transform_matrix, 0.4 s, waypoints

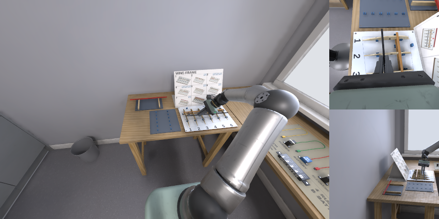R 547 -190 911, 10 60 -79, 99 0 12, 5. Base. Camera 14 140 1501, 72 -9 -69, -12 -99 0
matrix: -0.069 0.993 0.097 0.547 0.799 -0.004 0.602 -0.190 0.598 0.119 -0.793 0.911; gripper: 0.005
base: 0.000 0.000 0.000

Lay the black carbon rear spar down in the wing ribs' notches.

matrix: -0.057 0.994 0.096 0.548 0.799 -0.013 0.602 -0.189 0.599 0.111 -0.793 0.897; gripper: 0.000
